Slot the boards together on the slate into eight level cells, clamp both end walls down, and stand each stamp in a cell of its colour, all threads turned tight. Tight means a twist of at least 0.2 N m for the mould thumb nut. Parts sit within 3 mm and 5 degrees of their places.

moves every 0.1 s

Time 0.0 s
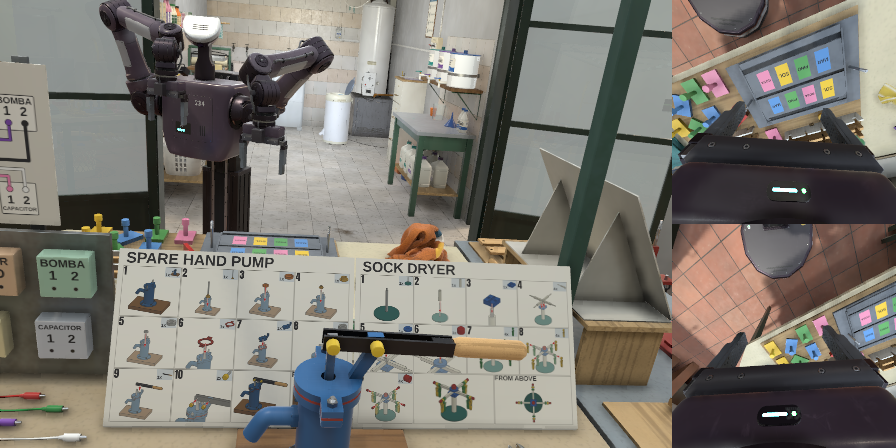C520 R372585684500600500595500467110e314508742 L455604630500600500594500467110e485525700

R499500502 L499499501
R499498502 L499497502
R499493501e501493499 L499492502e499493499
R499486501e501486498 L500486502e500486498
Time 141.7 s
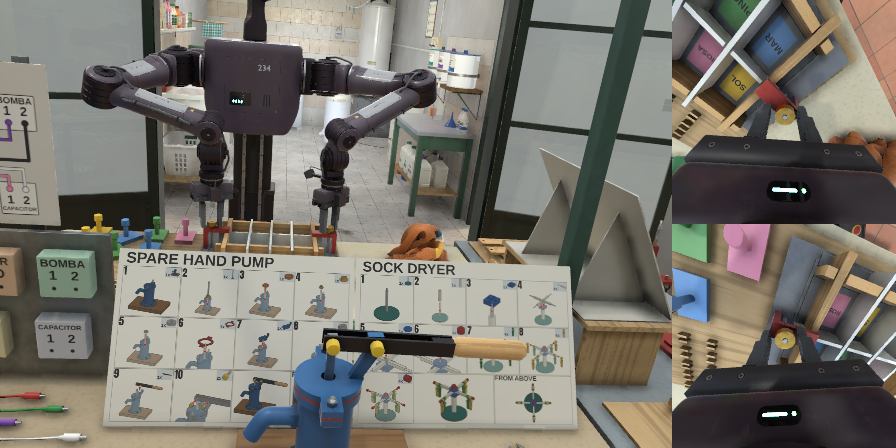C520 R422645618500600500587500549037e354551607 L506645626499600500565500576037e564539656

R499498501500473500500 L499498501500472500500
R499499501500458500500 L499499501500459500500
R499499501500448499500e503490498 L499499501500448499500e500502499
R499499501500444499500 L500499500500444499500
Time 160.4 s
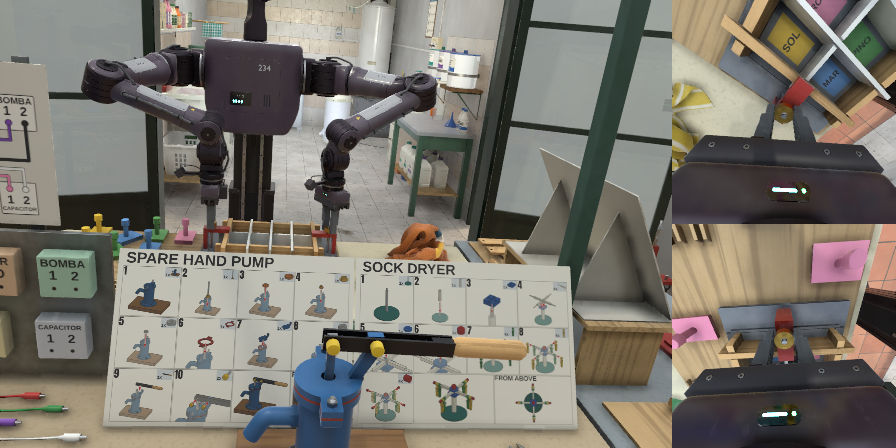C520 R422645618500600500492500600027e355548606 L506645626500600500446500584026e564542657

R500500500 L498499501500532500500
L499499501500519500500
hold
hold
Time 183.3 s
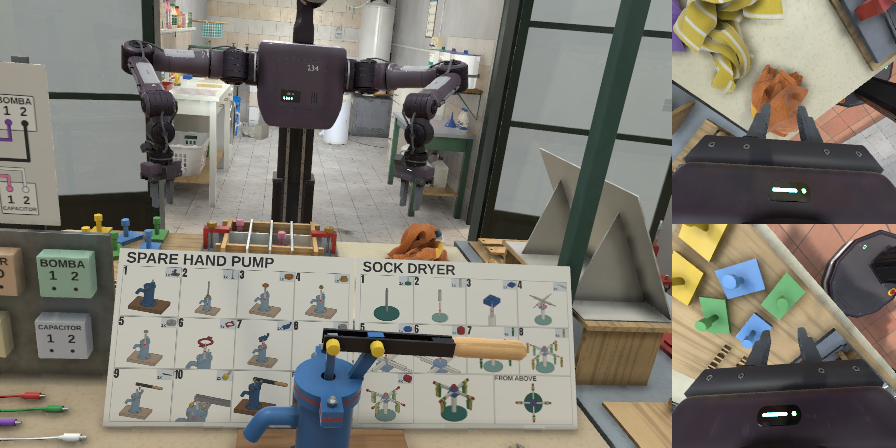C520 R383637632501600500561500579039e348538692 L564623629500600500429500571038e595532693

R441502499500538500500
R440502499500538500500
R441502500500538501500
R442503500500539501500
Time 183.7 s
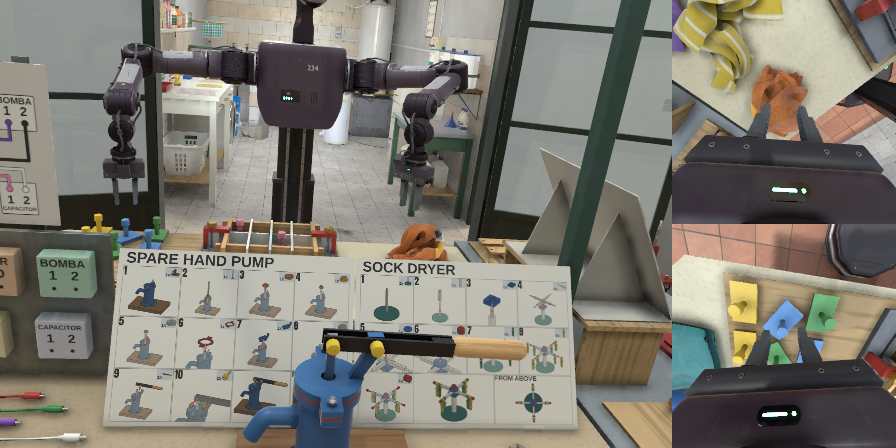C520 R353638632500600500597500525039e345541700 L564623629500600500429500571038e594532693

R446504499500537501500
R460508499500526501500
R477512500500513500500
R491508501500505500500
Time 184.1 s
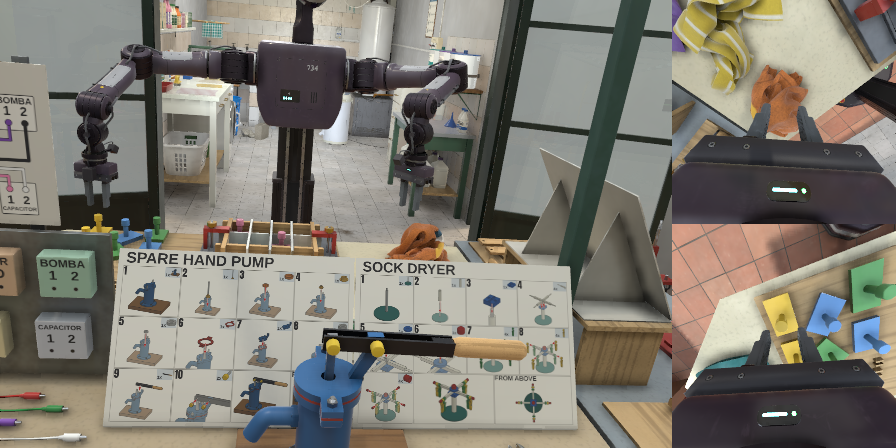C520 R334642632501600501599499484039e345542699 L564623629500600500429500571038e594532693

R499502501499501501500
hold
hold
hold
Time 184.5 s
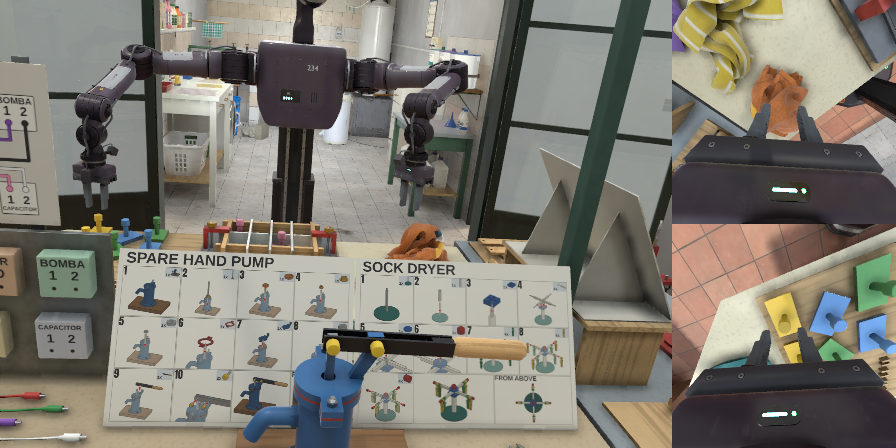C520 R334643632500600500599500483039e345542699 L564623629500600500429500571038e594532693

hold
R502499500
hold
hold
hold
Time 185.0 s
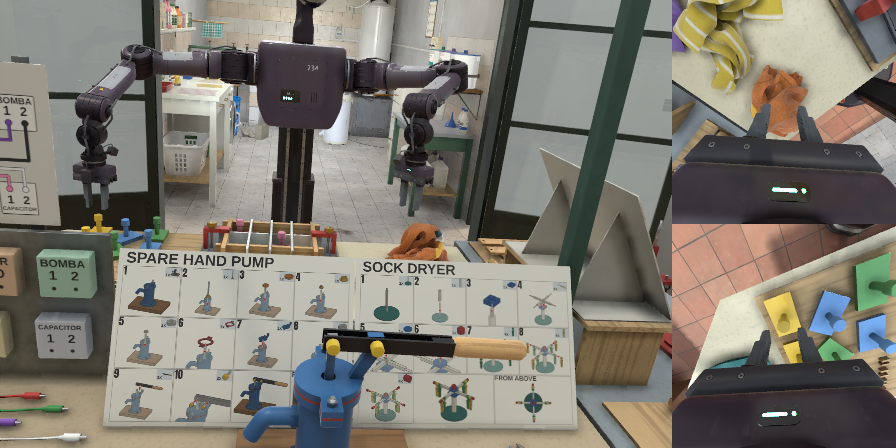C520 R334643632500600500599500484039e345542699 L564623629500600500429500571038e594532693

R501509502
R501520502
R501523502
R500520502500500500461
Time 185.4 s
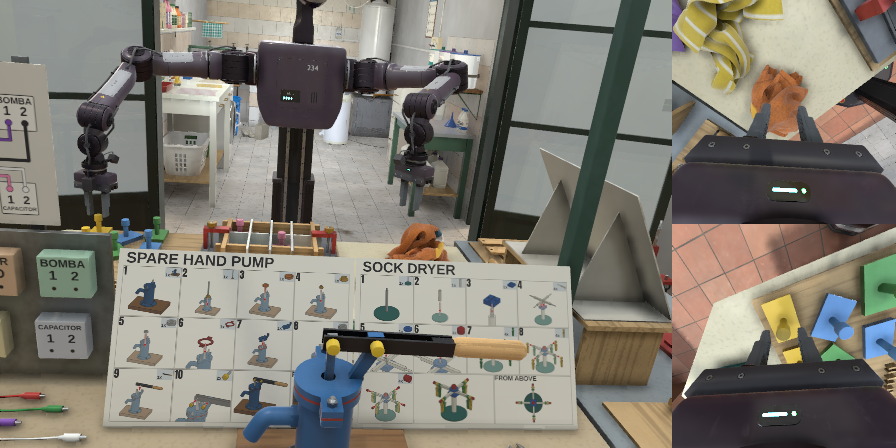C520 R334650632500600500599500484039e346543696 L564623629500600500429500571038e594532693

R500511502
hold
R501498501
hold
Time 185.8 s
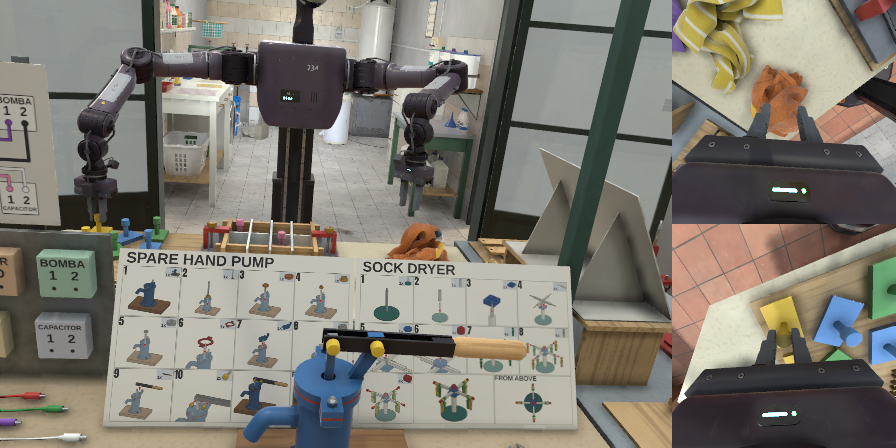C520 R334654632500600500599500484021e347544695 L564623629500600500429500571038e594532693

hold
R501497501
R501485501
R501470501
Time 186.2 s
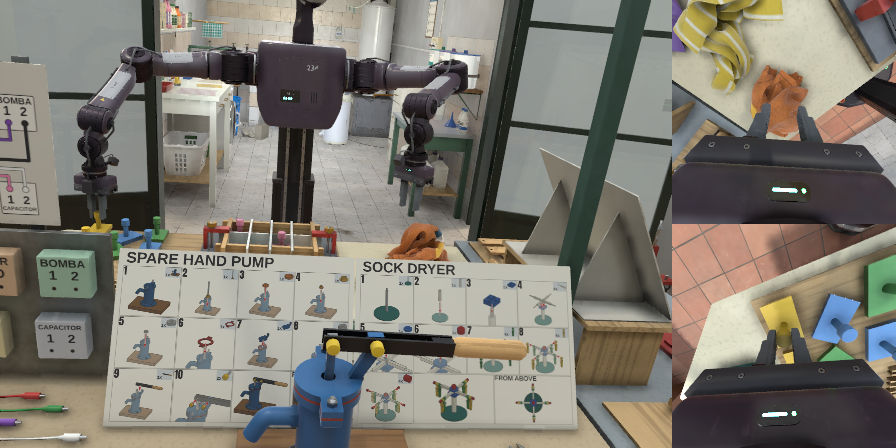C520 R334649632500600500599500484021e346543696 L564623629500600500429500571038e594532693

R503455501
R508448501500498500500
R525457500501487500500
R544471497501474500500
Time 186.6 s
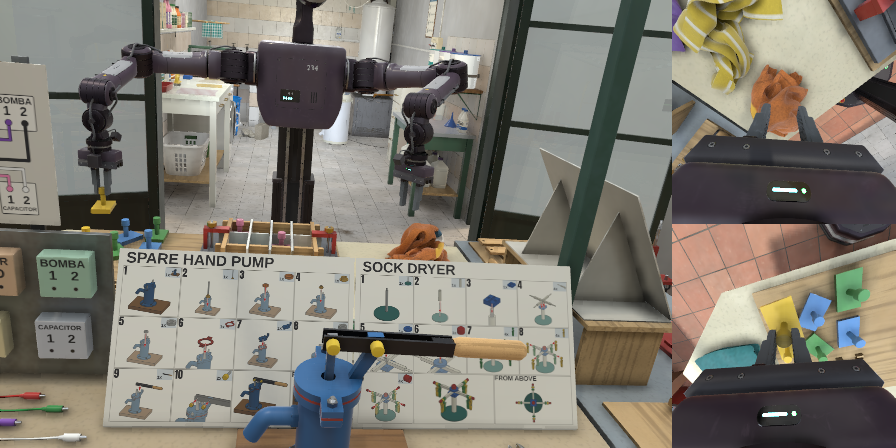C520 R342630632500600500600500497021e344541703 L564623630500600500429500571038e594532693

R556483495500467500500
R559490495500466500500
R559492496500466500500
R560493497500465499500e509491475 Le499500499
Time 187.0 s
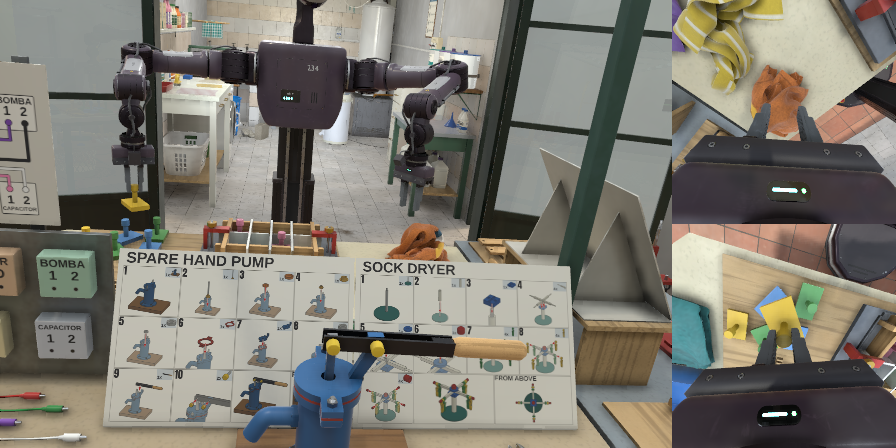C520 R367626628500600500588500548021e346540698 L564623629500600500429500571038e594532693

R559493497500465499500
R558491496500466500500
R559493497501467500500
R560493496500466499500e524485463
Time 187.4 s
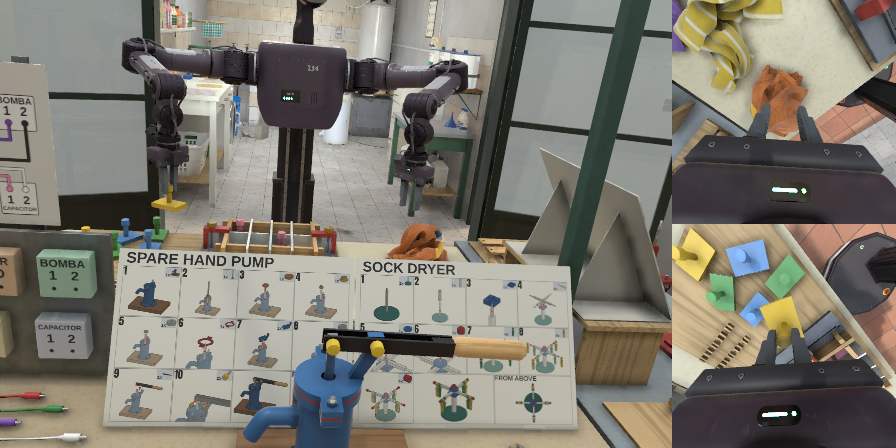C520 R393623625500600500551500586021e351536684 L564623629500600500429500571038e594532693

R559493496500466499500e527483463
R558491496500466500500e531485463
R559492497500466500500e537483463
R558492496499466499500e541482466
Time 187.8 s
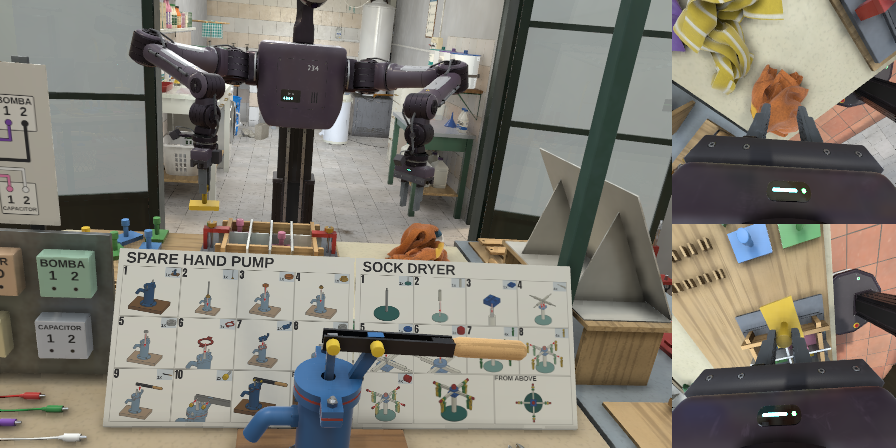C520 R419620621499600500501500600021e364528668 L564623629500600500429500571038e595532693

R558492495500466499500e543485469
R558493496500466499500e546490471
R558492496500467500500e549492474
R557492496499467500500e551493478
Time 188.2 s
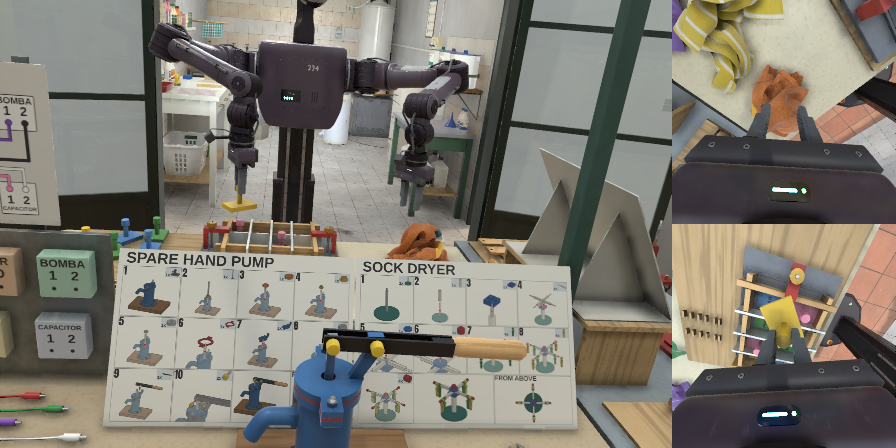C520 R445617618499600501451499587021e383523655 L564623629500600500429500571038e595532693

R557493496500466499500e551492483
R558492496500466499500
R557492496499466499500
R557494497500466499500
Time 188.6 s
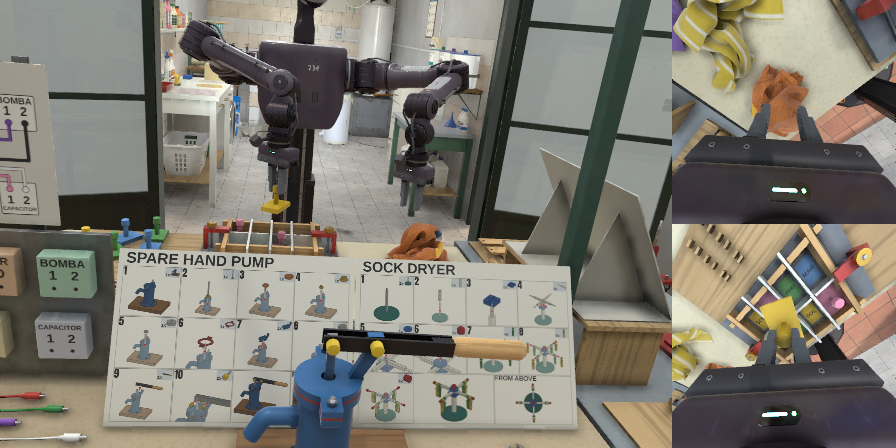C520 R471614615500600500413500550021e406519648 L564623629500600500429500571038e595532693

R554500496500467500500
R548509497499470500500
R530529499499481499500
R510545499
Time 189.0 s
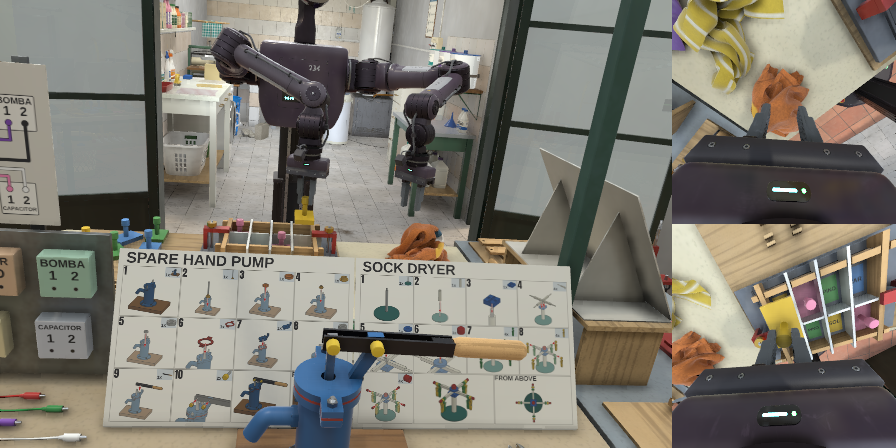C520 R489623613499600500401499516021e427523647 L565623629500600500429500571038e595532693

R499542500
R496530500
R497515501
hold
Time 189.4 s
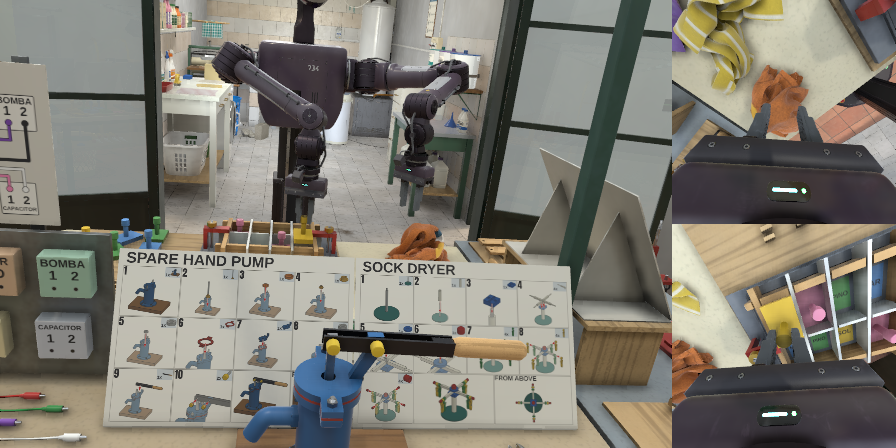C520 R489635612500600500401500516021e430531646 L564623629500600500429500571038e594532693

hold
hold
hold
hold
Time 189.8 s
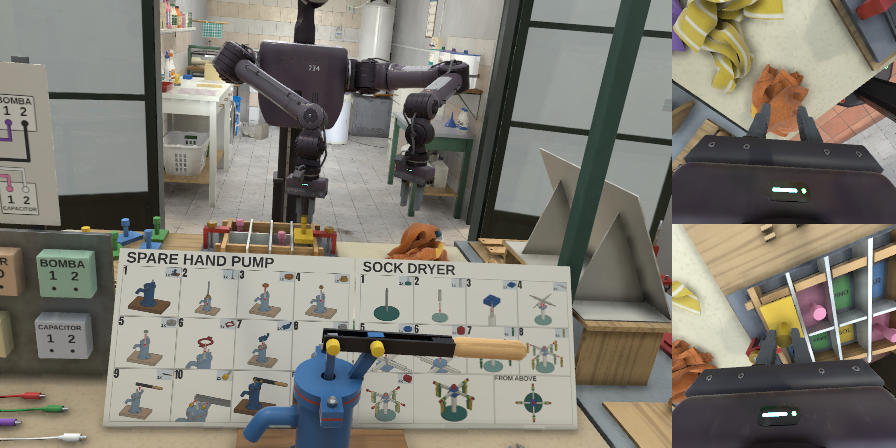C520 R489634612500600500401500516021e430531645 L564623629500600500429500571038e595532693

R497499501
R496499502
R496499502
hold
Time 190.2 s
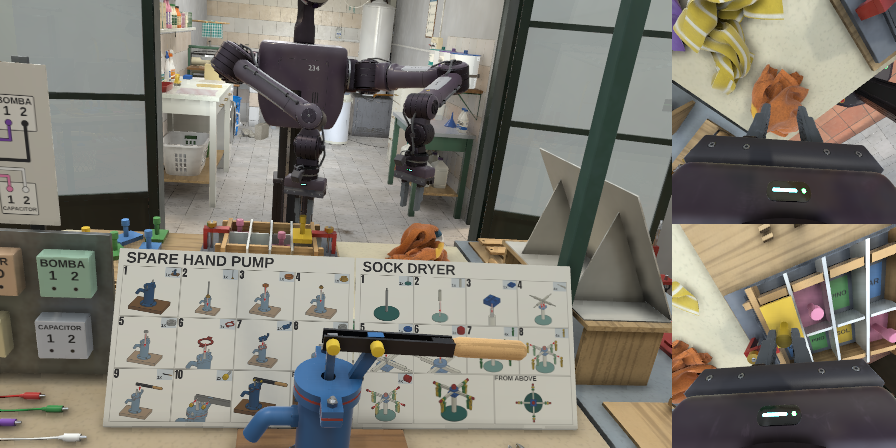C520 R488634612500600500401500517021e429531645 L564623629500600500429500571038e595532693

hold
R499501501
R500502501
R501503502
R501504502
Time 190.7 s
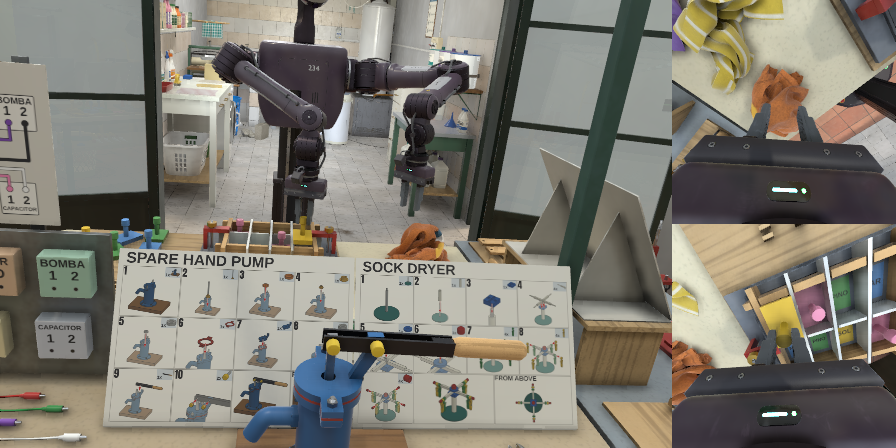C520 R488636612500600500401500517021e429532645 L564623629500600500429500571038e595532693

R499506501
R499506501
R499503501
hold
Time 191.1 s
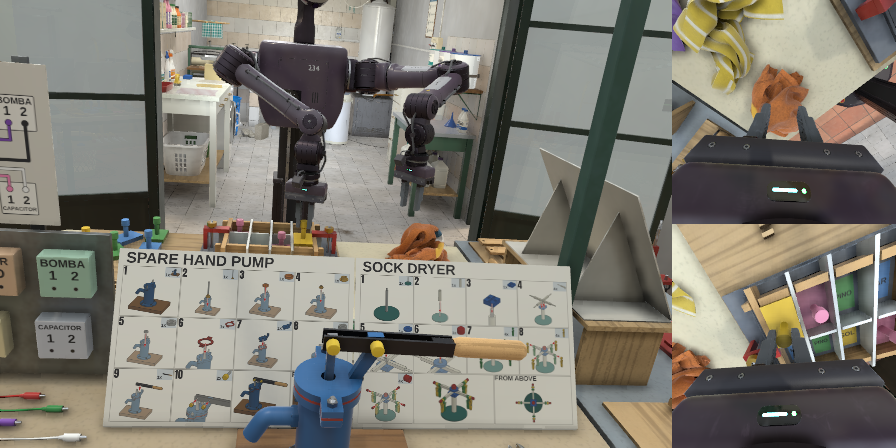C520 R489638613500600500401500517021e430534645 L564623629500600500429500571038e595532693

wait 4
R499499502
hold
hold
hold
R499507501
R499514501
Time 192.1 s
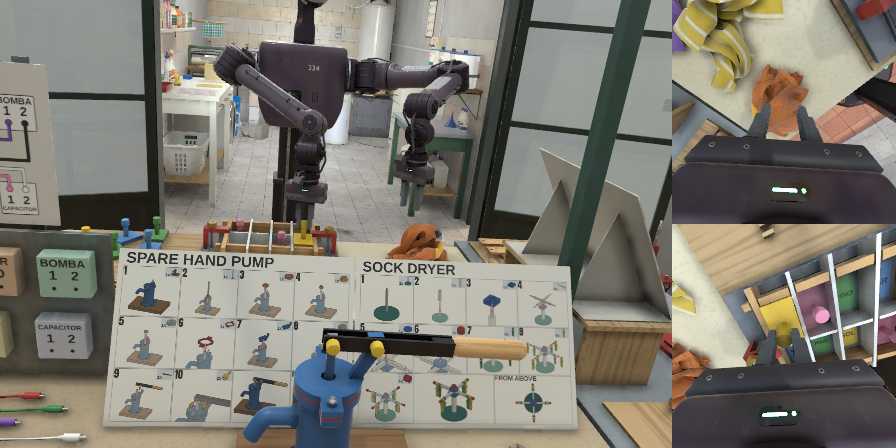C520 R489639613500600500401500517021e430535645 L564623629500600500429500571038e595532693

R499516501
R498514501
R498511502
R499507502
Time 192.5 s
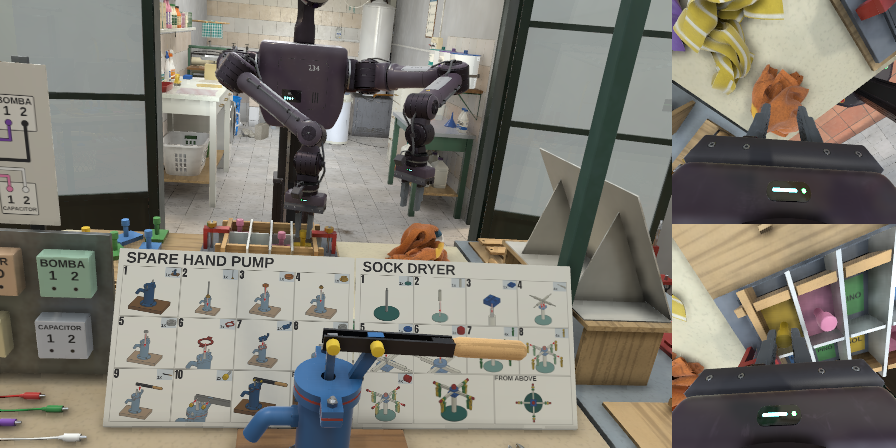C520 R489646613500600500401500517021e432539645 L564623629500600500429500571038e595532693

R499504501
R499502501500500500516
R499501501
hold
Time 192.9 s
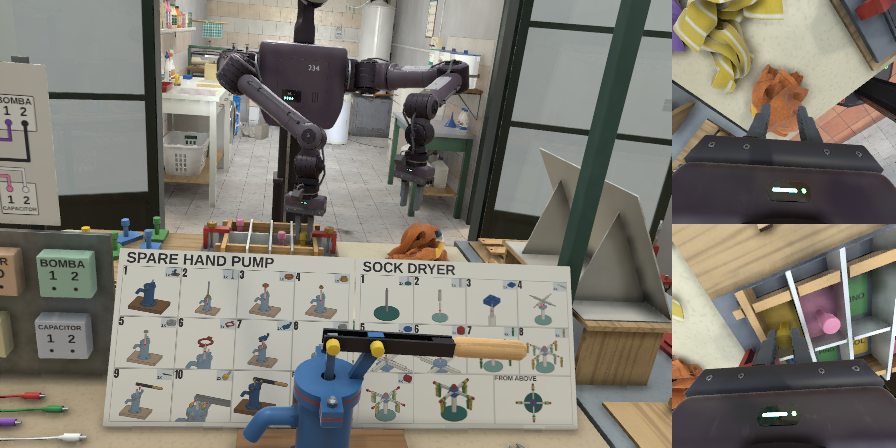C520 R489648613500600500401500517021e432540645 L564623629500600500429500571038e595532693

hold
hold
hold
R498497501
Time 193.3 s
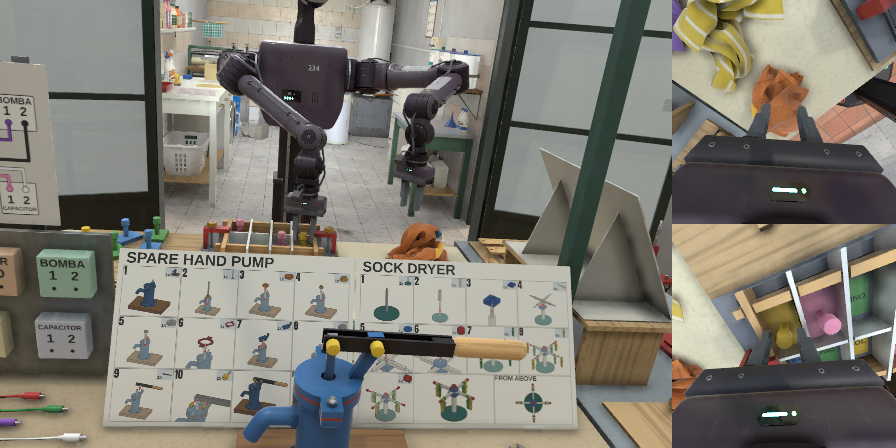C520 R489648613500600500401500517037e433540645 L564623629500600500429500571038e595532693

R498485501
R495473502
R482469504500501500500
R465472507500502500500
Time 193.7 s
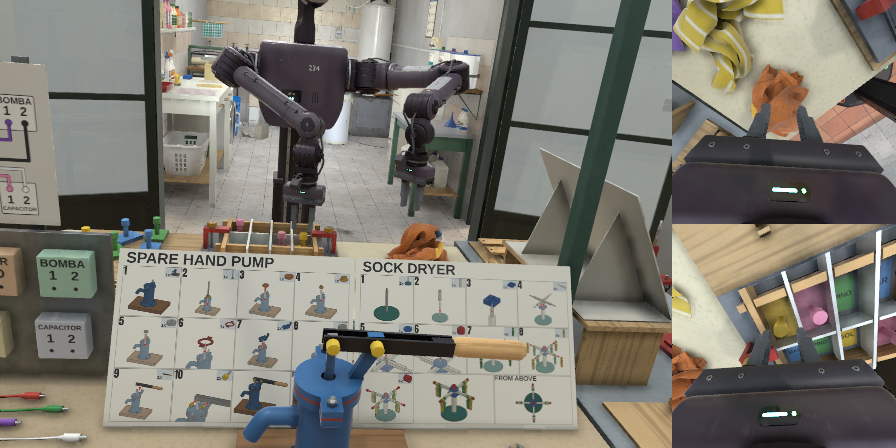C520 R487640613500600500401500517037e427534645 L564623629500600500429500571038e595532693

R452483509500503500500e456482498
R443496510500504500500e453488501
R441502510500504500500
R443502511501503500500
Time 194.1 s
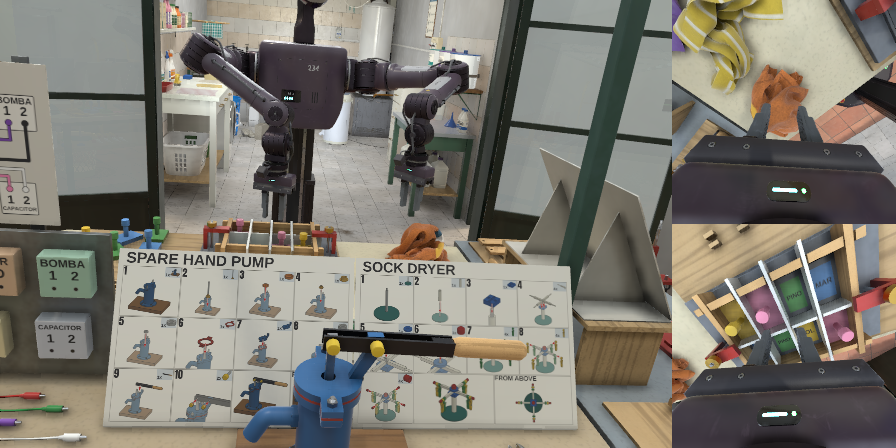C520 R466635617500600499402500522037e404527646 L564623629500600500429500571038e595532693

R443502511501503500500
R442502511500504500500
R442502511500504500500e451504519
R442502511500504500500e451511523
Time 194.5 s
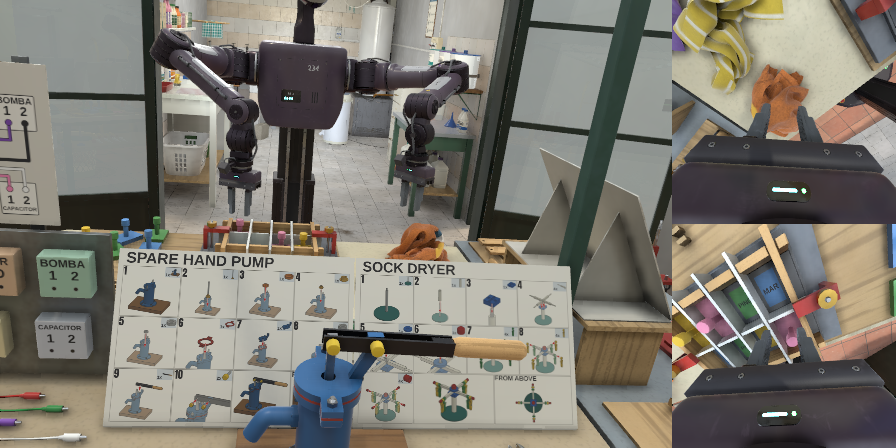C520 R438636623500600499404501528037e382527654 L564623629500600500429500571038e595532693

R442503511500504501500e452515527
R442503511501504500500e454517532
R443502510501504500500e460515534
R442502510500503501500
